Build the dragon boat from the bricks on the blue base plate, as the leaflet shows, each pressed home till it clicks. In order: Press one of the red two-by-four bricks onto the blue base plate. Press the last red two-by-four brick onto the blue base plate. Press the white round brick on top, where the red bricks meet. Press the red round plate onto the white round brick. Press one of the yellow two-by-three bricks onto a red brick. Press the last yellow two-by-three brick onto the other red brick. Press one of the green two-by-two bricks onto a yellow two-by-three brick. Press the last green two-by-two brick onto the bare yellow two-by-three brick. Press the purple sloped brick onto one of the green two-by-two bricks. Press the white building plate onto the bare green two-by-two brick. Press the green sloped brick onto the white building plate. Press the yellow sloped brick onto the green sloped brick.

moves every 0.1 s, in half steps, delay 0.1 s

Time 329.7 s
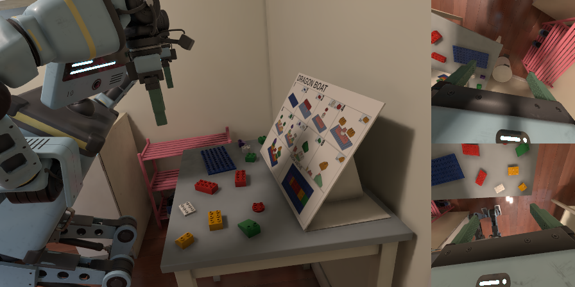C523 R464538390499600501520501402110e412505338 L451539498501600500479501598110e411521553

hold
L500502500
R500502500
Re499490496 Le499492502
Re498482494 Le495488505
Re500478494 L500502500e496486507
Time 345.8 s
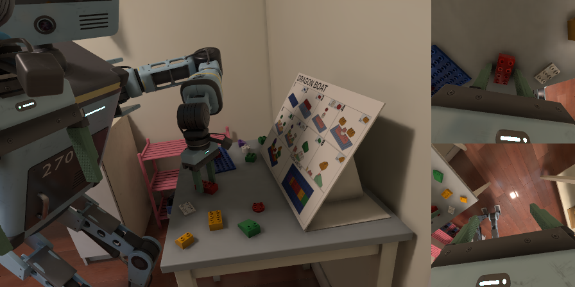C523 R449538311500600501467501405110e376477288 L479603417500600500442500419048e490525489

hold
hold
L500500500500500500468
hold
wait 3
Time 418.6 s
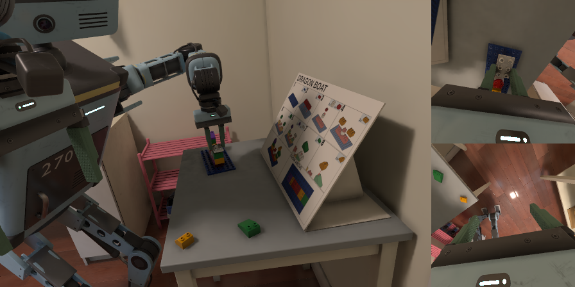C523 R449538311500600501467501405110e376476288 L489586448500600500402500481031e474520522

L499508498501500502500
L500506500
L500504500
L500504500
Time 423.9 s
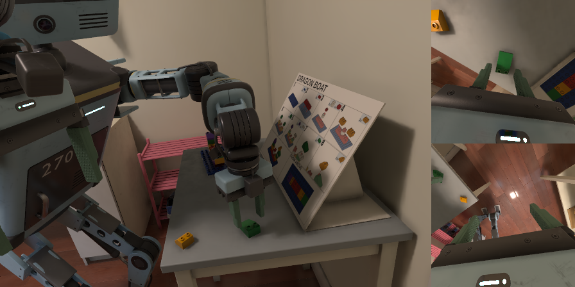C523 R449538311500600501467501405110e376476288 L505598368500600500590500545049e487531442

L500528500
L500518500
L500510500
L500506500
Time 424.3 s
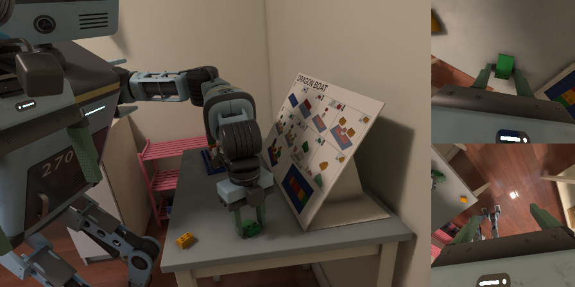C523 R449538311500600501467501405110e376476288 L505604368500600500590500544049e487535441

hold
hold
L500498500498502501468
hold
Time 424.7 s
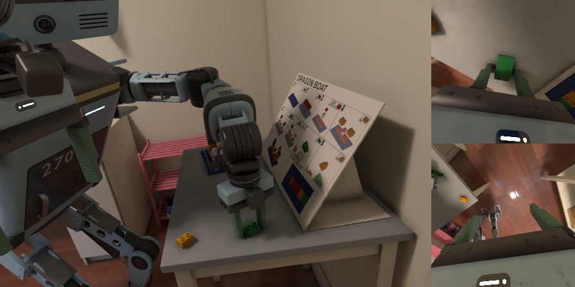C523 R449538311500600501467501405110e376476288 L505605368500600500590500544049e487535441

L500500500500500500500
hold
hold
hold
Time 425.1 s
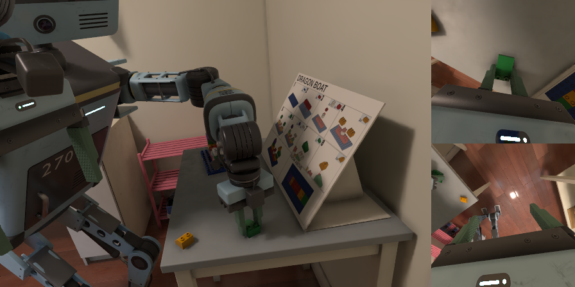C523 R449538311500600501467501405110e376476288 L505604368500600500590500544030e487535441

L501492502500498500500
L500482506500494500500
L497472520500480500500e509474523
L493468533500464500500
L490468551500446500500
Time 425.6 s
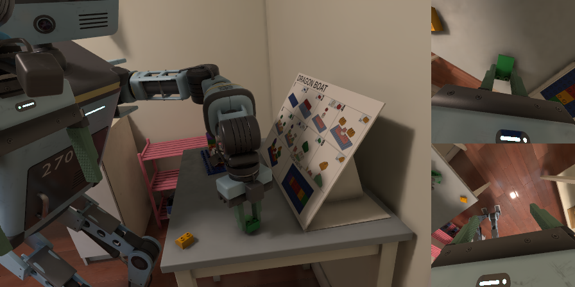C523 R449538311500600501467501405110e376476288 L505601370500600500586500550030e488532444

L486470566501432502500
L485472573501424502500
L486474575500420500500
L484474575502420499500
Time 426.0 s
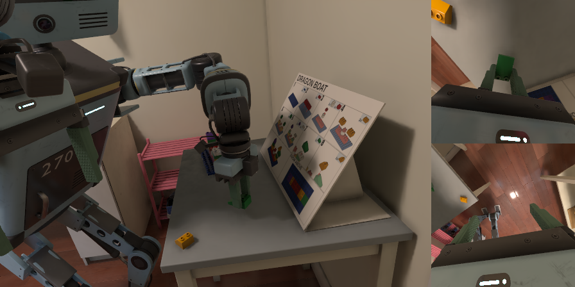C523 R449538311500600501467501405110e376476288 L502594383500600499553500585030e491526459

L484474575502420501500e500468573
L484476575501418502500
L486476575501418502500
L485478577500420500500
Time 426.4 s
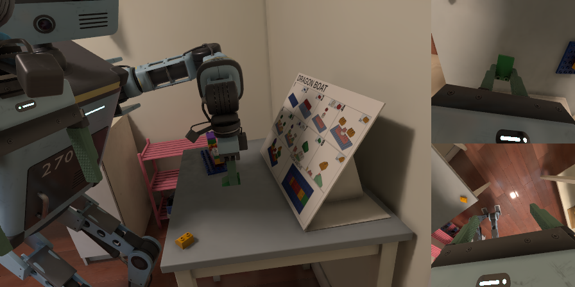C523 R449538311500600501467501405110e376476288 L499589400501600500494500600030e491520476

L485482577502420499500
L485486577502418501500
L485488577501418502500e476486576
L485490579500420500500
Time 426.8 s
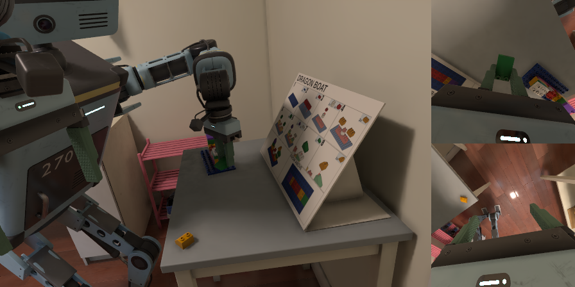C523 R449538311500600501467501405110e376476288 L495584417500600500438500578030e488518493

L483488580502420499500
L485488577502420499500
L484490575502422499500e462496569
L486496566501432502500
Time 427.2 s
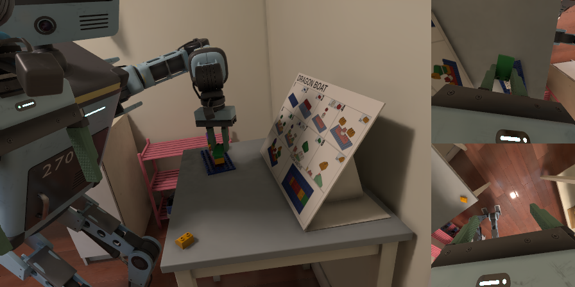C523 R449538311500600501467501405110e376477288 L492582434501600500404501528030e481517510

L490498553500444500500
L494502537500462500500
L495504520500478500500
L498506509
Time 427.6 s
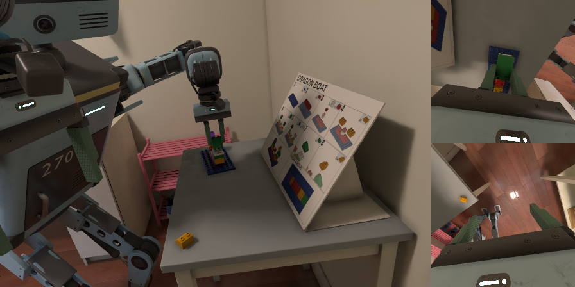C523 R449538311500600501467501405110e376477288 L490581446500600500401500486030e474518521

L501508502502498501500
L500508500
L500508500
L500506500
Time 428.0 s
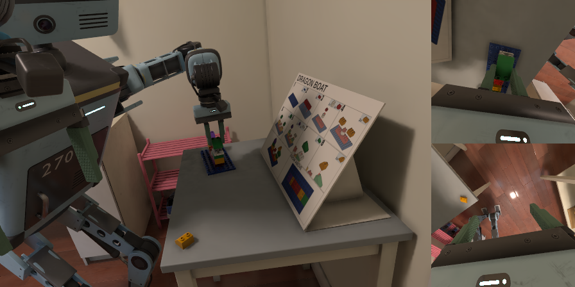C523 R449538311500600501467501405110e376476288 L489583448500600501402500482030e474518522

L500504500
hold
hold
hold
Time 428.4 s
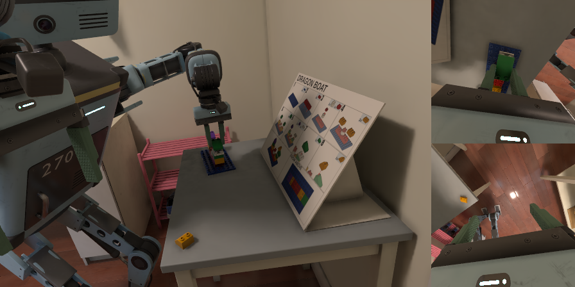C523 R449538311500600501467501405110e376476288 L489584448500600501402500482030e474519522

L499502498497502497500
L499506496495502495500
L499506498
L500506500499500498500
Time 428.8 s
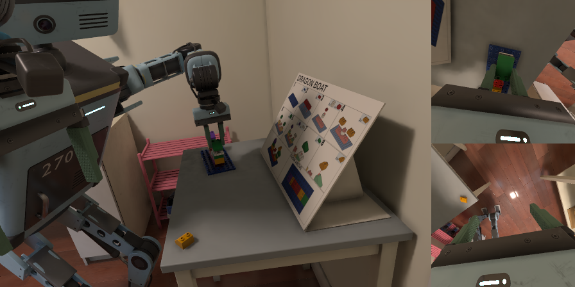C523 R449538311500600501467501405110e376476288 L489585447502600498402501483030e473519523

L500506500
hold
L500504500
L500506500
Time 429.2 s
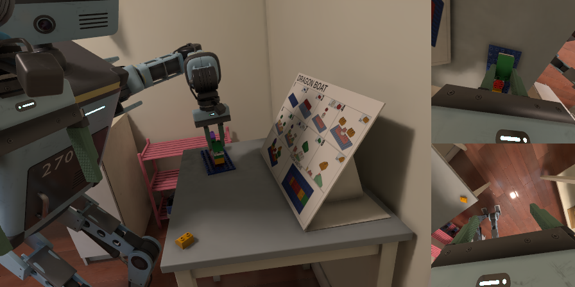C523 R449538311500600501467501405110e376476288 L489586447502600498402502483030e473520523

L499514502
L497522503
L497524505
hold
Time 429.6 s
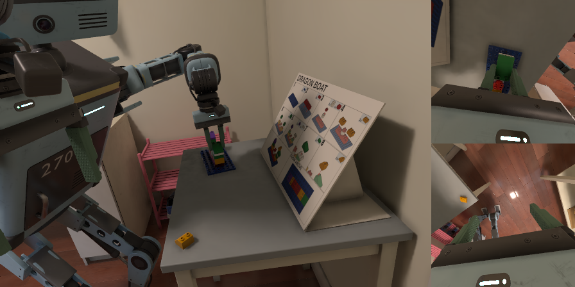C523 R449538311500600501467501405110e376476288 L489587447503600498402503482030e473521523

L499514502
L500504500
hold
L500502500
hold
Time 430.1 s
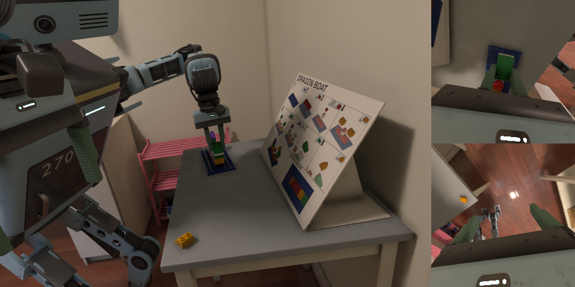C523 R449538311500600501467501405110e376477288 L489587447503600498402502483030e473521523

hold
L499516504503500503500e504496493
L498526507505500505500
L496532509
hold
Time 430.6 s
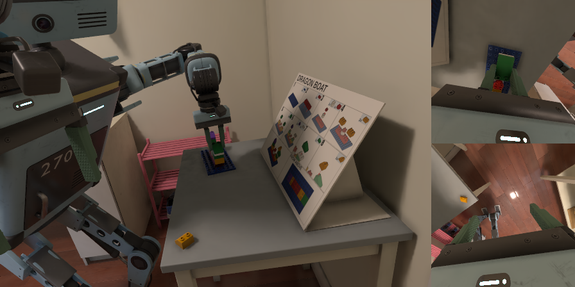C523 R449538311500600501467501405110e376476288 L489587447501600499402501483030e474520522

L497520505
L499508502
L501504502
hold
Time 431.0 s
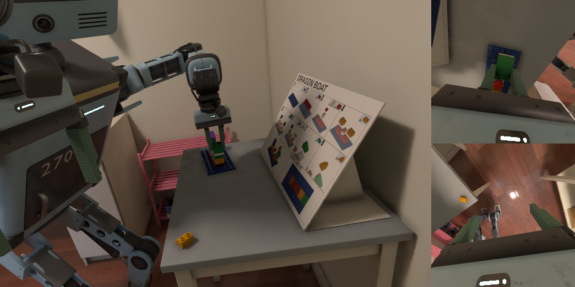C523 R449538311500600501467501405110e376476288 L489587447501600500402501483030e474520522

hold
hold
L500500500500500500500
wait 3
L500500500500500500518
hold
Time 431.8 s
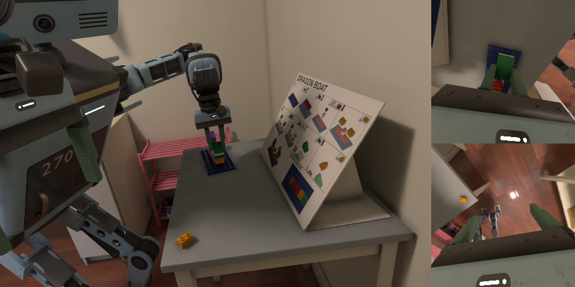C523 R449538311500600501467501405110e376476288 L489587447501600500402501483030e474520522

hold
hold
hold
L500492500
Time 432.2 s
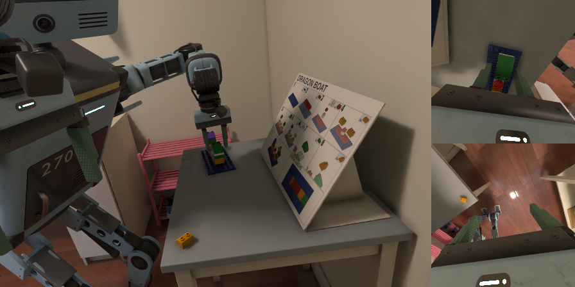C523 R449538311500600501467501405110e376476288 L489587447501600500402501483048e474520522

L500482500
L499464498501500502500
L499450496
L496446485500498500500
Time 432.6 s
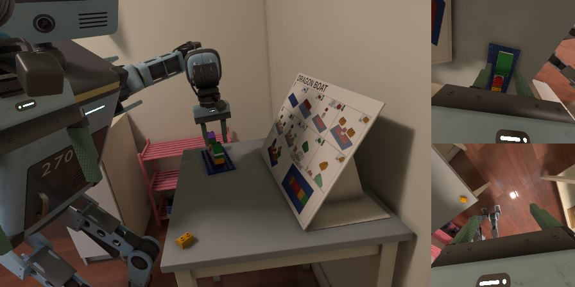C523 R449538311500600501467501405110e376476288 L489581447500600500402500483048e474518522

L493454467500494500500
L487472439500488500500e529470450
L480494416500484500500e541472426
L476510401500480500500e547480403
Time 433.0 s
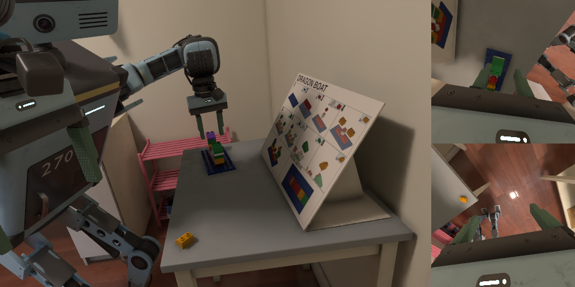C523 R449538311500600501467501405110e376476288 L487573437500600500403500476048e477513516

L473516391500480500500e546486391
L472522389500480500500e539492383
L472524389500478500500e531500383
L472528389498478501500e521502384
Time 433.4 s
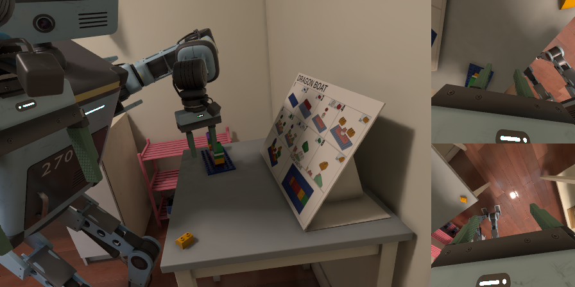C523 R449538311500600501467501405110e376476288 L481577413500600501408500461048e487509492

L473532391498480501500
L474536393499480498500
L474538395499478498500
L474540395498478501500
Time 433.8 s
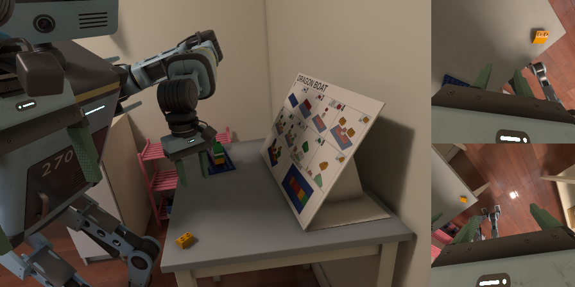C523 R449538311500600501467501405110e376476288 L475584389500600501415500447048e490511466

L477542398498480501500
L479540412499484498500
L485538432499486498500e477520427
L492528457
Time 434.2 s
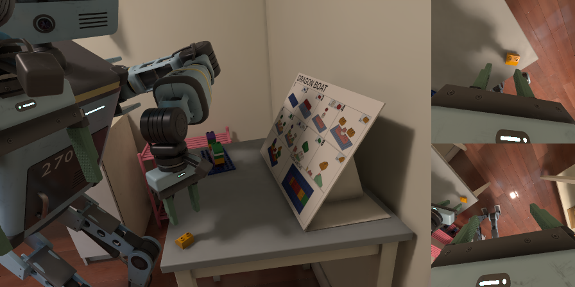C523 R449538311500600501467501405110e376476288 L470593369500600501424500436048e486518443

L496520478498496501500
L498512492
hold
L500500500
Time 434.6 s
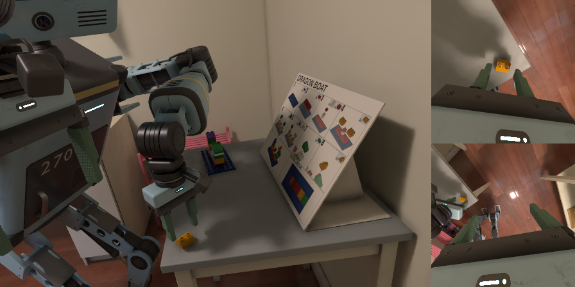C523 R449538311500600501467501405110e376475288 L469597364500600500426500433048e484521436

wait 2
L500506500
L500514500
L500526500
L499532498500498500500
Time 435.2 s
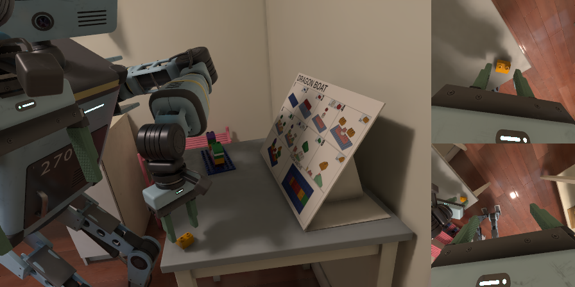C523 R449538311500600501467501405110e376475288 L469598364500600500426500433048e484522436

L500528500
L502518499
L502510499
hold
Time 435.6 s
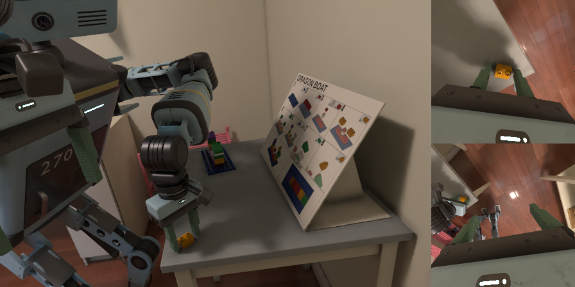C523 R449538311500600501467501405110e376475288 L469604364500600500426500432048e484525435

L498502501
L498500501500500500468
L500500500
hold
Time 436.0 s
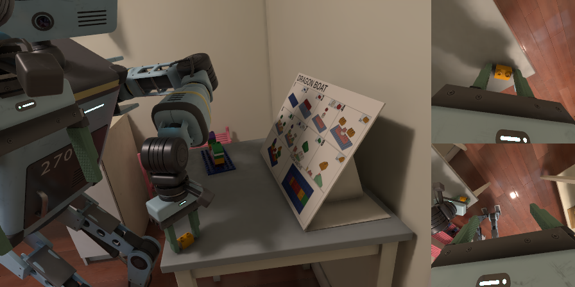C523 R449538311500600501467501405110e376475288 L469605364500600500426500433042e484526435

hold
hold
hold
L501492502
L502482508500502500500
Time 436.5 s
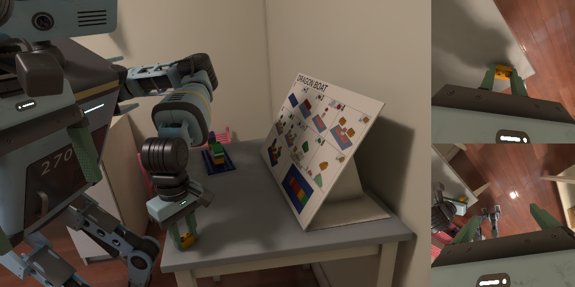C523 R449538311500600501467501405110e376475288 L469604364500600500426500433031e484526435

L507470525500504500500
L511464547500508500500
L518458570500514500500
L521456588500518500500
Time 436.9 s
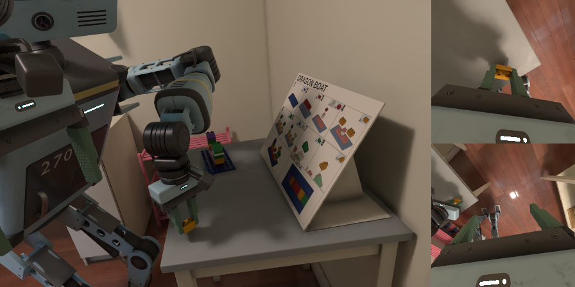C523 R449538311500600501467501405110e376475288 L470598371500600500423500436031e486521441

L524458599502518501500
Re500500500 L523460604502520501500e511466605
L524462605500520500500e504470607
L526464605500520500500e497478611
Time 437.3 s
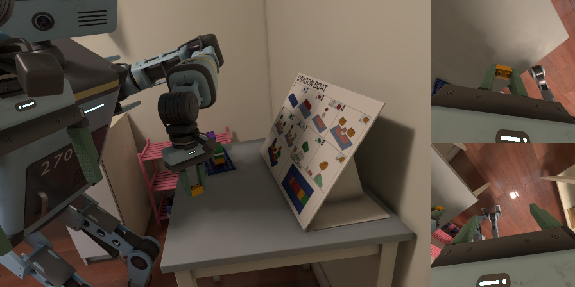C523 R449538311500600501467501405110e376476288 L476588393500600500414500448031e490514463

L526468607502520501500e489482613
L525472609502520501500
L526474607500520500500
L525480609500520500500
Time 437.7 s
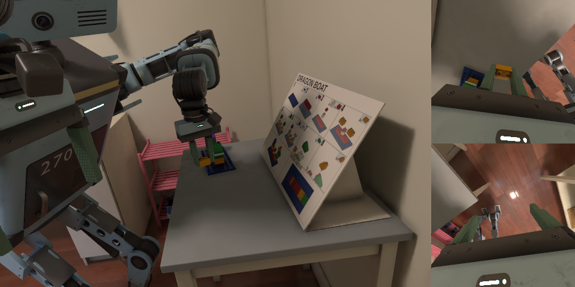C523 R449538311500600501467501405110e376475288 L481581417500600500408500462031e488510489

L525480609502520499500e455504611
L526482605502518499500e450508600
L522486591502516501500e451510585
L517492574501514502500
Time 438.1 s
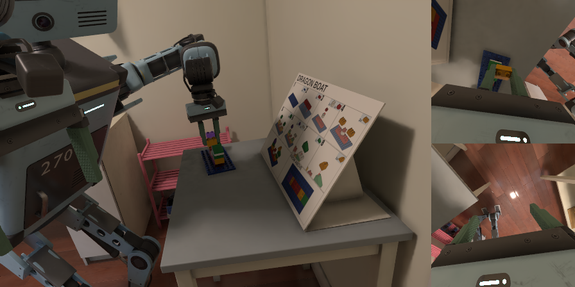C523 R449538311500600501467501405110e376476288 L487577440500600500403500476031e478512514

L512498549500510500500
L508502527
L503506510502502499500
L501508502
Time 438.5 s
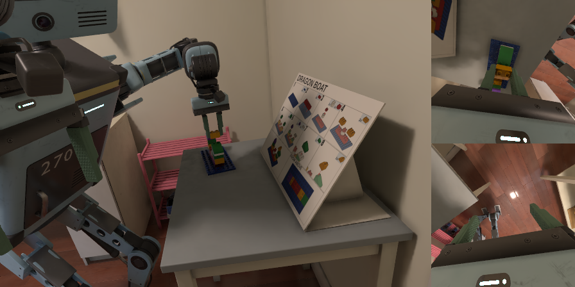C523 R449538311500600501467501405110e376476288 L489577450500600500402500482031e471515524

L500508500
L500508500
L500506500
L500504500
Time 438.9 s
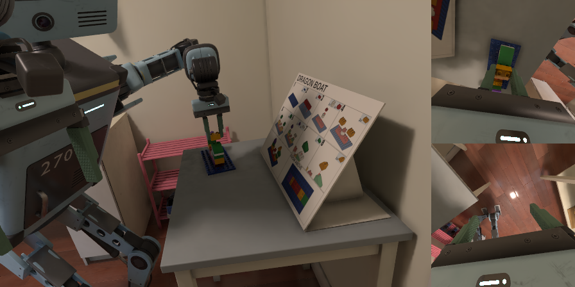C523 R449538311500600501467501405110e376476288 L489579450500600500402500482031e472516524

hold
hold
hold
L499504498
L498508499
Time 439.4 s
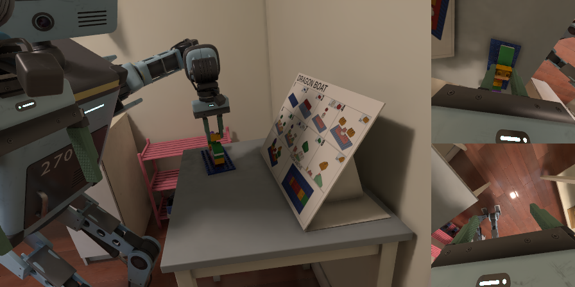C523 R449538311500600501467501405110e376476288 L489579450500600500402500482031e472516524

L498508501
L500506500
L500506500
hold
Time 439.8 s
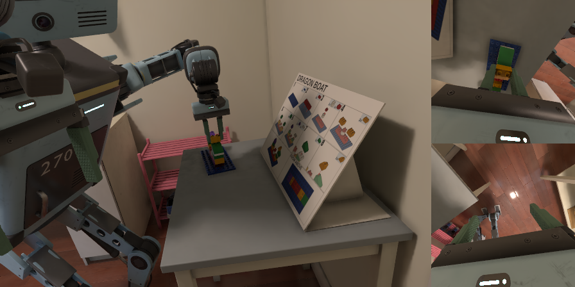C523 R449538311500600501467501405110e376476288 L489581450500600500402500482031e472516524

L500504500
L500506500
L498512501
L497518503
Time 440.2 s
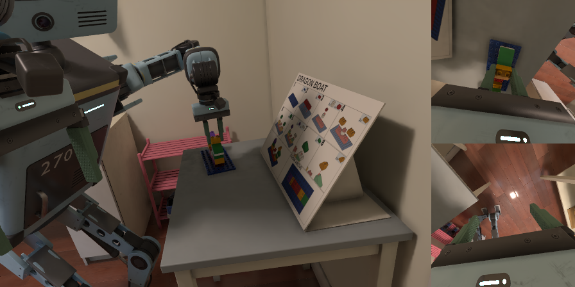C523 R449538311500600501467501405110e376476288 L489582450500600500402500482031e472517524

L499516502
L499514502
L501510502
L500504500
L500502500
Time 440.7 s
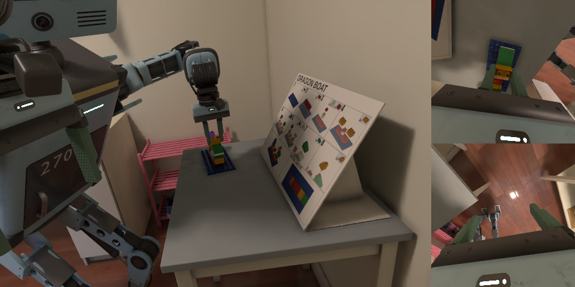C523 R449538311500600501467501405110e376476288 L489582450501600500402501482031e472517524

hold
hold
L500502500500500500518
hold
hold
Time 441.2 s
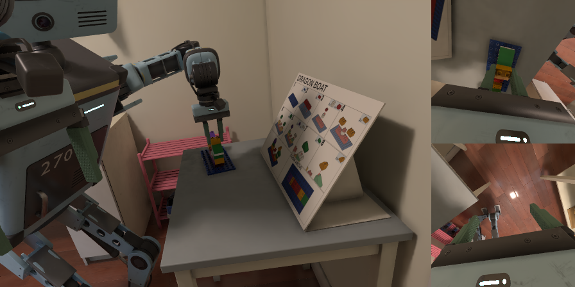C523 R449538311500600501467501405110e376476288 L489582450500600500402500482031e472517524

hold
L500494500
L500482500
L500464500e496480499
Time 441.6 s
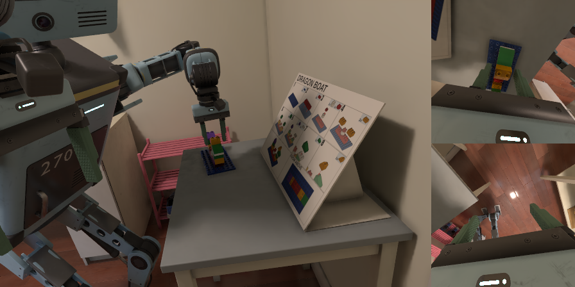C523 R449538311500600501467501405110e376476288 L488582450500600500402500482049e472517524

L498446501
L489432499500500500528
L476422496
L459420495e494482502
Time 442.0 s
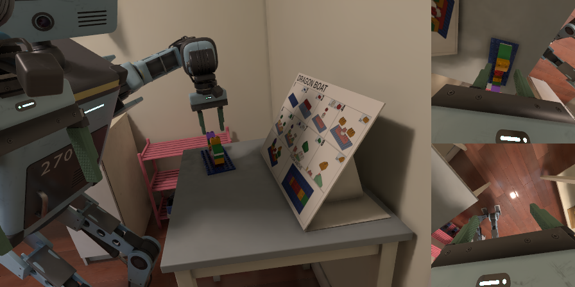C523 R449538311500600501467501405110e376476288 L487571450501600500402500482052e470513525

L446428495
L449446496
L462464496
L479480498
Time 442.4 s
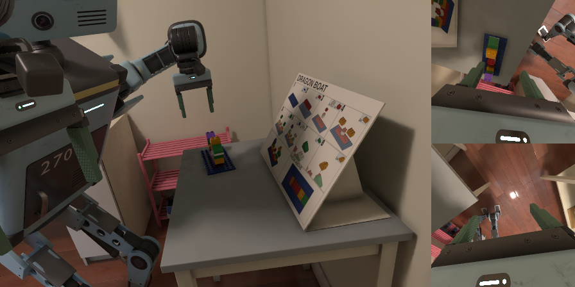C523 R449538311500600501467501405110e376475288 L477556449501600500402501482077e469508525

L492494500
L498500501
hold
hold
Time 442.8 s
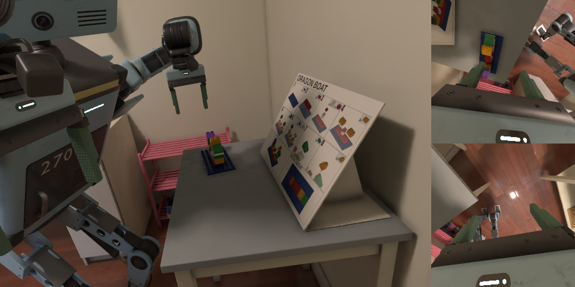C523 R449538311500600501467501405110e376475288 L474553449500600500402500482077e469507525

hold
hold
hold
hold
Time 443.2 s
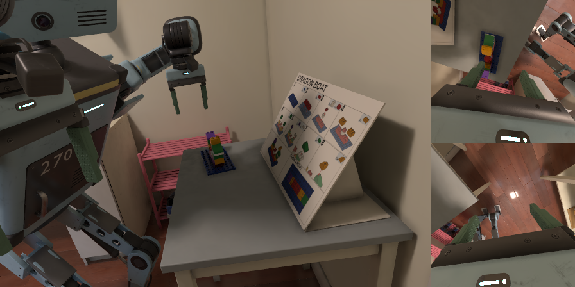C523 R449538311500600501467501405110e376475288 L474553448500600500402500482077e469507525

hold
hold
hold
hold
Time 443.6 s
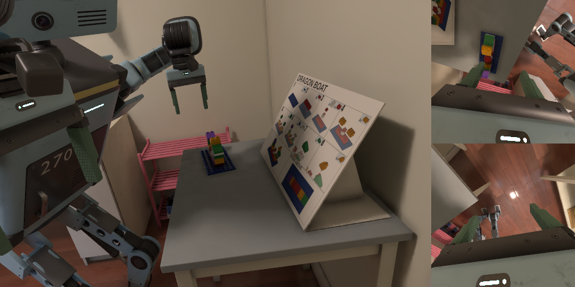C523 R449538311500600501467501405110e376475288 L474553448500600500402500482077e469507525

done
